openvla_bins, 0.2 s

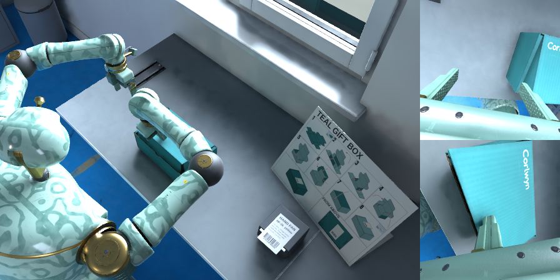R -161 -13 1349, 16 45 88, 70 -68 22, 0. L -303 -167 1446, 10 66 75, 69 50 -53, 110. Base. Camera 1261, 0 -57 -82

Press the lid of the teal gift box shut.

125 140 140 128 128 128 0 126 126 126 129 128 128 255 128 128 128
